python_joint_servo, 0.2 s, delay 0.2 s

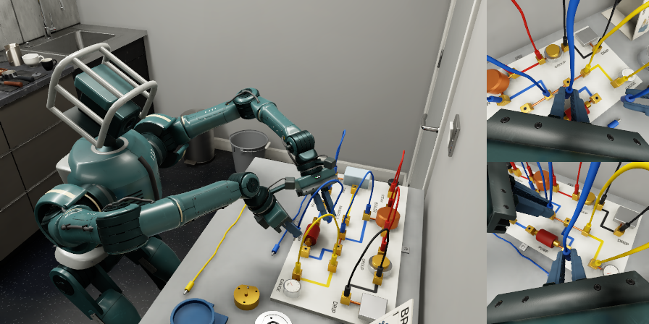R joints 120 20 -111 92 -90 50 35, 569 8 114, 55 32 -77, 63 -77 13, 12. L joints 113 32 -108 79 -77 50 1, 638 100 115, 52 -37 -77, -69 -72 -12, 12. Torso joints 276. Base. Camera 749 -781 844, -32 78 -54, 93 37 -2
right.servo_j([2.102, 0.355, -1.938, 1.613, -1.562, 0.867, 0.611])
right.gripper.move(0.012)
left.servo_j([1.977, 0.551, -1.877, 1.386, -1.348, 0.875, 0.019])
left.gripper.move(0.012)
torso.move(0.276)
base.move(0.000, 0.000, 0.000)

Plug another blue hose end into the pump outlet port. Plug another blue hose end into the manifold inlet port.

right.servo_j([2.027, 0.363, -1.994, 1.688, -2.007, 0.691, 1.122])
right.gripper.move(0.000)
left.servo_j([1.886, 0.544, -1.912, 1.398, -1.526, 0.565, 0.282])
left.gripper.move(0.000)
